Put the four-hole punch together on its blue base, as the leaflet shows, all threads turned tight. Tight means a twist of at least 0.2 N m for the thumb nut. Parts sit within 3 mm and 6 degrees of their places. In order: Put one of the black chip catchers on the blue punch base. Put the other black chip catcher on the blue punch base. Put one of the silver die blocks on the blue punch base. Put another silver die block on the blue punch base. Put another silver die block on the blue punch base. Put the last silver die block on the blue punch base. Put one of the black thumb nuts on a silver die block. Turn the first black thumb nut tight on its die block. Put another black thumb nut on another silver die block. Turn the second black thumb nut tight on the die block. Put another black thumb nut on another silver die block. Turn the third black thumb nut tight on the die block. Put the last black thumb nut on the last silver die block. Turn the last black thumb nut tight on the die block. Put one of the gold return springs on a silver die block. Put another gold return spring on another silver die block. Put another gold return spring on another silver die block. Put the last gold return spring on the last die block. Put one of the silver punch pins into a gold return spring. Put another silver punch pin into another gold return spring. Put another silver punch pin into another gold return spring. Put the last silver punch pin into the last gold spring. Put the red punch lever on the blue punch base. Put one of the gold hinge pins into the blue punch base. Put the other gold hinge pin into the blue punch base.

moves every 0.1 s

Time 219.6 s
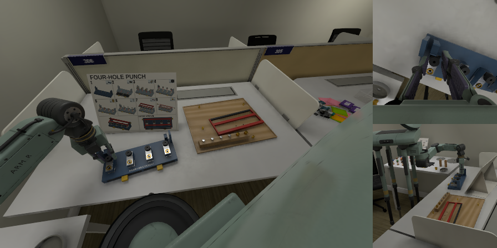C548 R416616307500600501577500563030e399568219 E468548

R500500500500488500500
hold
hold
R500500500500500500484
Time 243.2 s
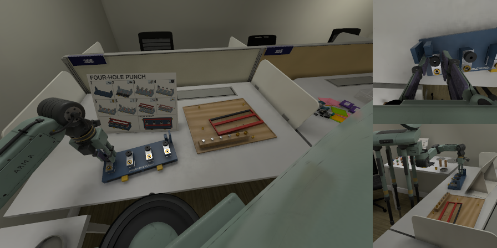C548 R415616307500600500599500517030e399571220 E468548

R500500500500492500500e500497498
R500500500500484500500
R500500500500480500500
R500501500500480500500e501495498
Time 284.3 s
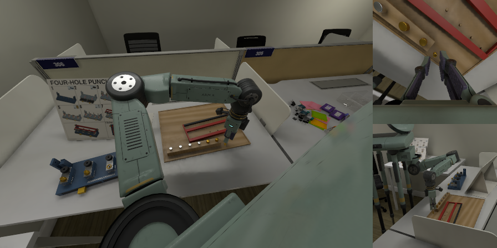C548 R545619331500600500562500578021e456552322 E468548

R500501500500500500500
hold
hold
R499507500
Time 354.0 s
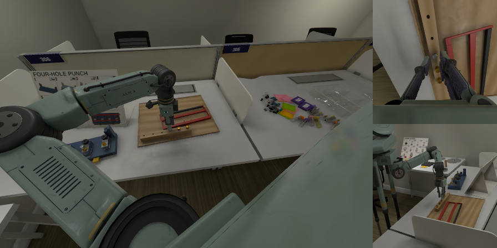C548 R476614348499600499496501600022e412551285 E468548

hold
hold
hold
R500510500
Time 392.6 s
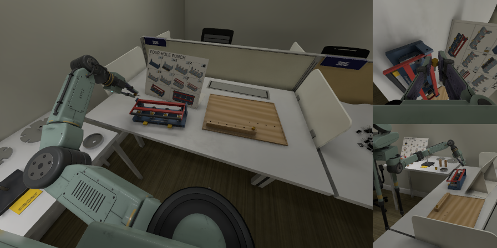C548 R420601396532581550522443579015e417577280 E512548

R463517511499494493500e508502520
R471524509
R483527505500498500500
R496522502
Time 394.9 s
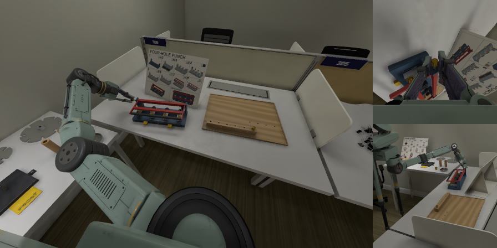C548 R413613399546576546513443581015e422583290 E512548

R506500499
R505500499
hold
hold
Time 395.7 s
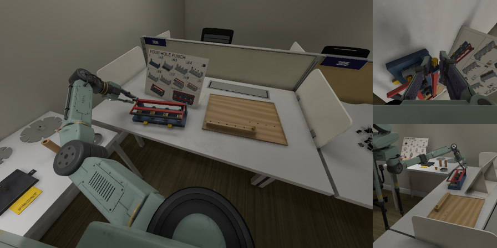C548 R415613398546576546513443581021e421584288 E512548

hold
R496500501
R489500502
R489498506
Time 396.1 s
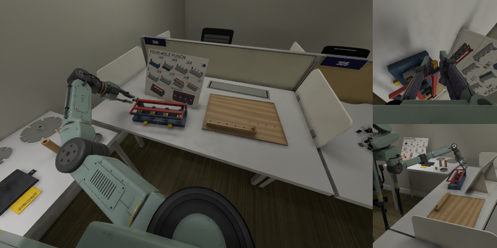C548 R412613399546576546513443581021e422583290 E512548

R496496511
R505496512
R508498507
R508499501
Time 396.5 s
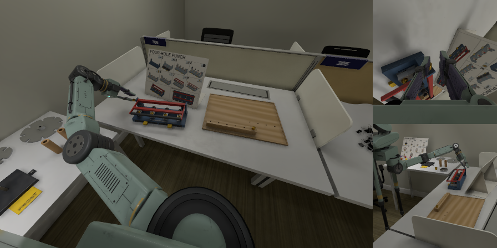C548 R414611402546576546513443581021e425581295 E512548

R508500499e495501491
R507500499
R504500499
R503500499
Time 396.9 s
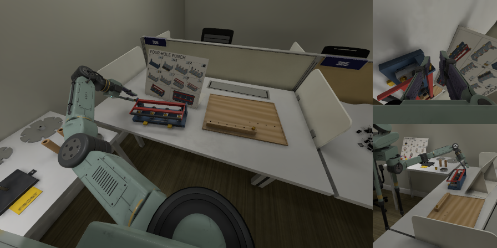C548 R416612402546576546513443581021e424581292 E512548

hold
hold
hold
hold
R498490501
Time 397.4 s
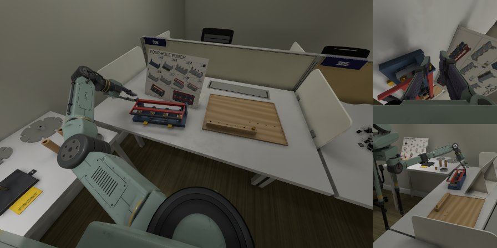C548 R416612402545576546513443581021e423581292 E512548

R496481501500500500505
R506476498500496501500
R519481494498492502500
R531488490497487502500e481499467
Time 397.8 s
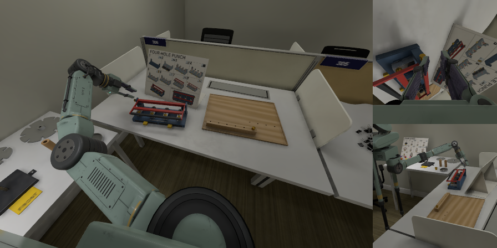C548 R419604401542577548509444582026e421579289 E512548

R537495489496484502500e483498467
R543501487495482502500
R545501487495481502500
R545502486495481502500
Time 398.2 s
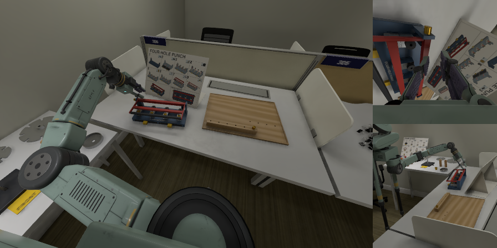C548 R435602396526581552490449585026e416576277 E512548

R545501486495482502500e498480493
R546502486495482501500e501477500
R546502486495482501500e504476506
R545502487494482500500e507478512
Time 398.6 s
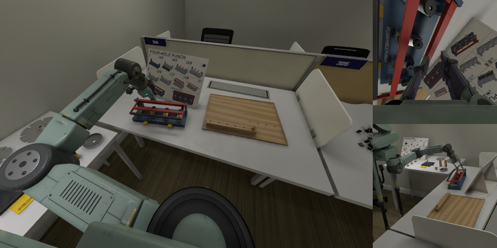C548 R454603390510585551469454583026e415568276 E512548

R545502487494481500500e511478519
R546501486494481500500e514478523
R547502486494481499500e517478526
R546502486494481499500e519479527
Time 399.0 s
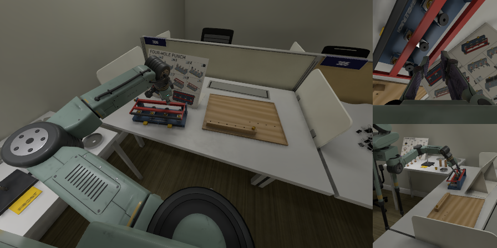C548 R472604384497589545448460575026e421559284 E512548

R546502486494481499500e522482530
R545502486494481498500e525483531
R546502486494482498500
R546501486495481498500
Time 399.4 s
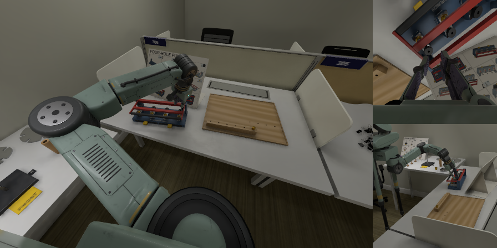C548 R491605378488593536429467562026e431552297 E512548

R547501486495481498500
R546502486495481497500e532493530
R547502486495481496500e534492528
R547502486495481496500e534494526
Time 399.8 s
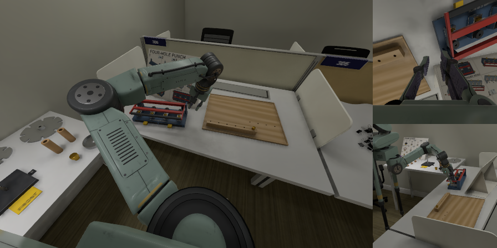C548 R510605372483595525413473542026e444549309 E512548

R547501486496482496500e534497525
R547502485496481496500e535499524
R547502486496481496500e534500521
R546502486496481496500e534502519
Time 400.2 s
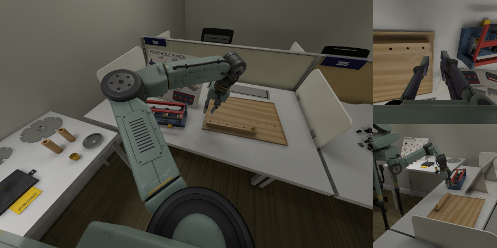C548 R529606366482597515404479519026e458548318 E512548

R548502486497481495500e534502517
R547502486497481495500e533502515
R547501486498482495500e532502513
R547501486498482494500e531502511
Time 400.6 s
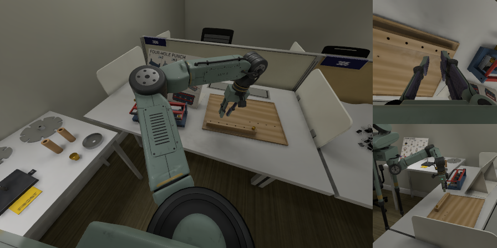C548 R549607360486599506401486493026e473549325 E512548

R546502486498482494500e530503510
R546502486498481494500e530502508
R546502487499481494500
R545502487500482494500
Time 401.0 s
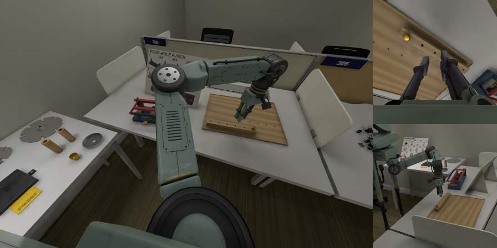C548 R568607354492600501406493467026e486549328 E512548

R543502488500483495500
R538505489500484495500e524502503
R531509491500486495500
R519512494
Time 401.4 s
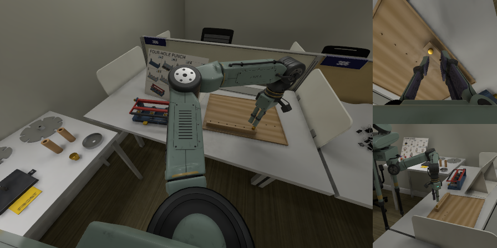C548 R583609349499600500416499446026e496551330 E512548

R511514497
R504510499
R501505500
hold
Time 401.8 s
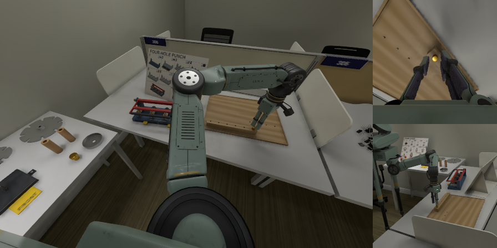C548 R586613348500600500417500445026e498553330 E512548

R500500500500499500500
hold
hold
R499511500
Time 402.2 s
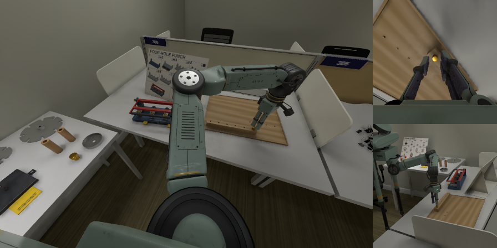C548 R586613348500600500417500444026e498553330 E512548

R499521499501500500500
R499522499e499507502
R500515500
R500508500
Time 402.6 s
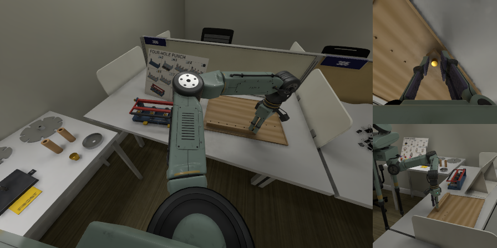C548 R586621348500600500417500444026e497556331 E512548

hold
hold
R500500500500500500490
R500500500500500500486
hold
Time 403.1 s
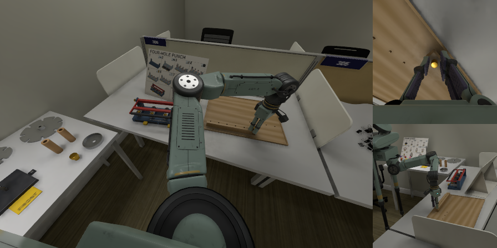C548 R586622348500600500417500444021e497557331 E512548

hold
hold
hold
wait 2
R500498501494500496500
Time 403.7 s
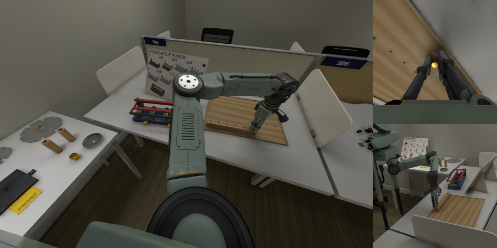C548 R586622348500600500417500444015e497557331 E512548

R499496502488500492500
R498496502484500489500
R498496502483501488500
R499496502483501488500
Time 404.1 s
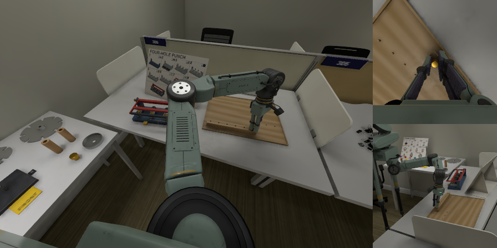C548 R586620349513597481417500444015e492564332 E512548

R498496502482500488500
R498498503483500488500e492522501
R498499503483500488500
R498500503483500489500
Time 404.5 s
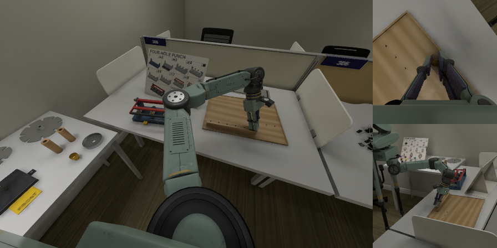C548 R585619350528586458417500445015e489574333 E512548

R498501502483500488500
R499501502483500488500
R499501501483500488500
R500500501483500489500
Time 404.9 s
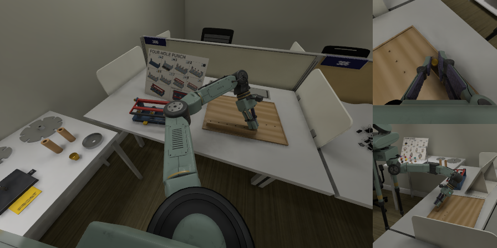C548 R584619351541568439417500444015e489585333 E512548

R499501501483500489500
R499501501483500488500
R499501501483500488500
R499500501483500489500
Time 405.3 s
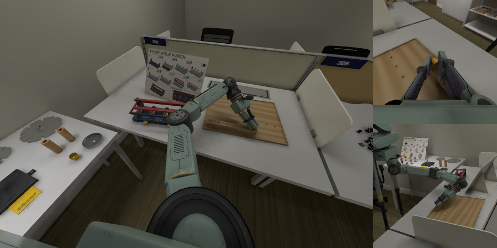C548 R584619352550544426417500444015e491596331 E512548

R499498502484501489500
R496485502489501493500e506503499
R493472503496500497500
R487473505504497503500
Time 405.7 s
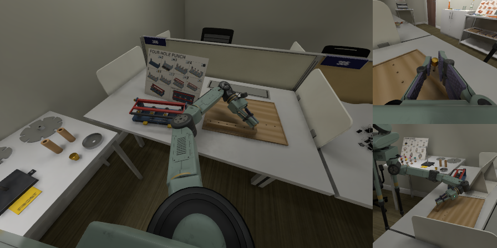C548 R582614353553526420417500445015e494599331 E512548

R483485507509494507500
R480493510512491509500
R478496511514491511500
R475498511514491512500
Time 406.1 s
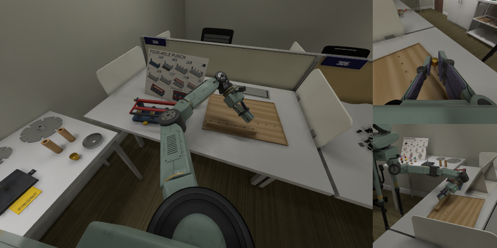C548 R575609356557545431423500436015e481592330 E512548

R474499512513491513500e467474494
R472499513513490513500
R472499512513491513500
R472499512512491514500
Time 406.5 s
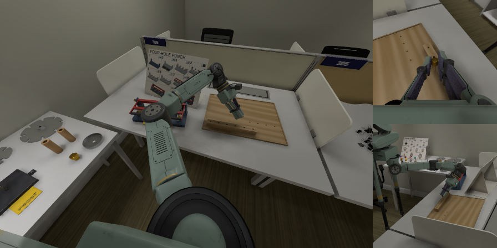C548 R564609361555566449432500426015e468582328 E512548

R472499513512491514500
R472499513511491514500
R471499513511491515500e482471490
R472499512510491515500e486471491
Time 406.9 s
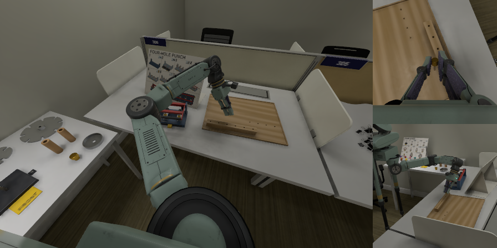C548 R552609367545583468443500418015e460572324 E512548

R472498512510491515500e489471491
R471499513509490516500
R472498512508491516500
R471498512508490517500
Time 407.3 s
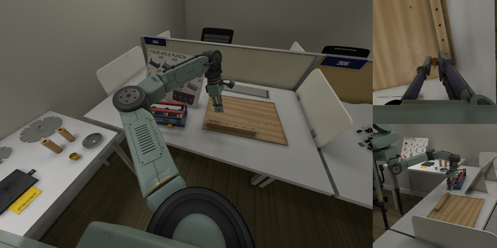C548 R540608372529595485454500411015e456561321 E512548

R472498512508491517500
R472498512507491517500e504474495
R472498512506491517500e507475496
R471498512506490518500e509477497
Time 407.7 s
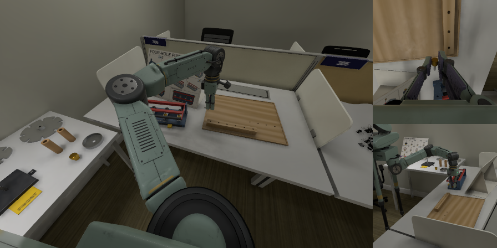C548 R529607377507600498466500406015e457551319 E512548

R472499511505491518500e511481499
R475499510505491518500
R478501509504491517500
R480506508503493514500
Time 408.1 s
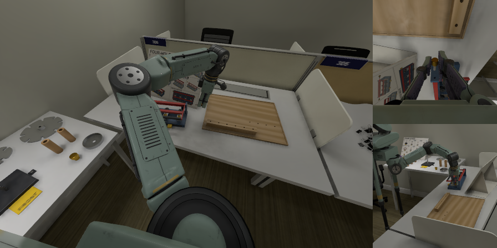C548 R518607382482598504479500402015e462544319 E512548

R482511507502495509500
R484512505
R489509503
R494505501
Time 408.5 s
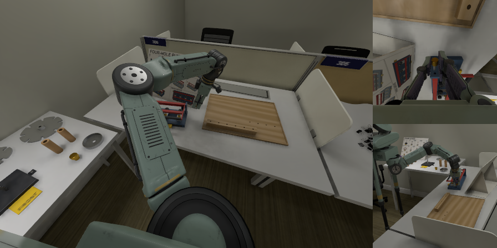C548 R512611384474596505483500401015e462545319 E512548

hold
R499500500500500501500
hold
hold
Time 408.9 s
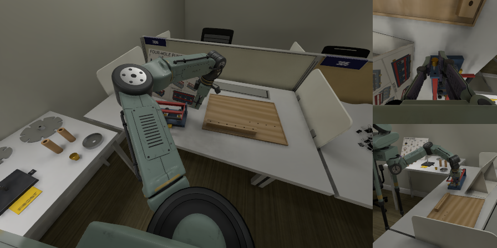C548 R511612384473596505483500401015e462546319 E512548

hold
hold
R497500500501499504500
R494500501501498507500e508493501
R493500501501499506500
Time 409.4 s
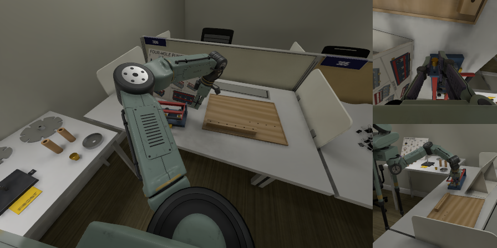C548 R510612384469595505484500401015e463544319 E512548

R494499501
R495499500
R496500500
R497500500
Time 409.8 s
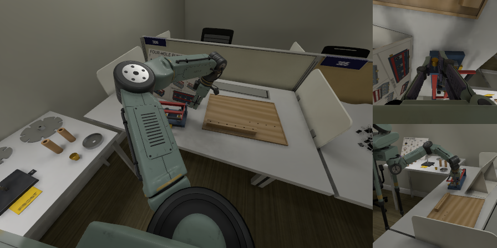C548 R508612384467594506484501401015e463544319 E512548

hold
hold
hold
R498500501
R495500501
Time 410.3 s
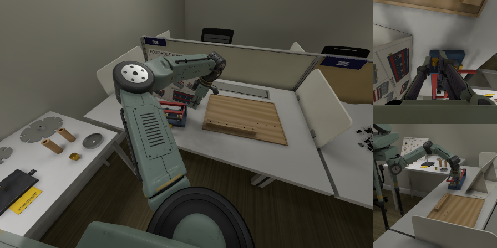C548 R507612385466594506484501401015e463544319 E512548

R493500501
R494500501
hold
hold
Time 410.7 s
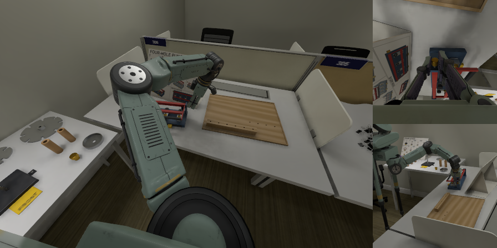C548 R505612385467594506485501401015e461544318 E512548

hold
R500500500500500500510
R500500500500500500506
hold
